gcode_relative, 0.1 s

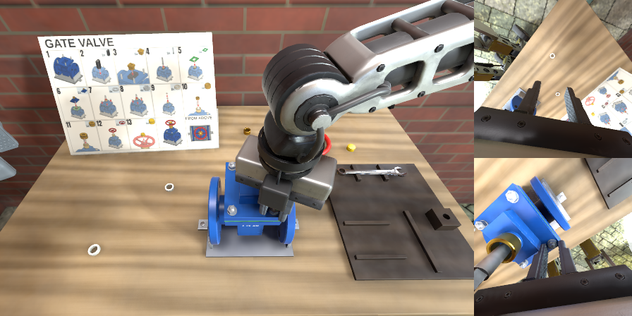R 292 -58 158, 0 0 -100, -39 -92 0, 20. L 301 284 274, 0 0 -100, 87 50 0, 43. Base. Head 0 49. Camera 118 0 476, 66 0 -75, 0 -100 0

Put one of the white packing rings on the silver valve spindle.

T1 G91 G1 X0.0 Y0.0 Z10.0 A0.0 B0.0 C-0.6 S19.9
T2 G91 G1 X5.2 Y-4.0 Z-7.9 A0.0 B0.0 C-2.5 S42.7
